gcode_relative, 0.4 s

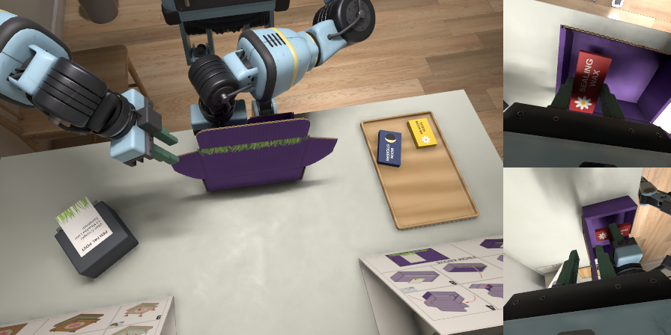R 502 -159 231, 0 42 -91, -100 1 1, 30. L 427 -63 104, 0 -2 -100, 3 100 -2, 44. Base. Camera 820 -48 784, -42 5 -91, 16 99 -2

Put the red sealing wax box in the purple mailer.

T2 G91 G1 X5.0 Y0.2 Z-44.0 A0.1 B0.7 C0.5 S41.3
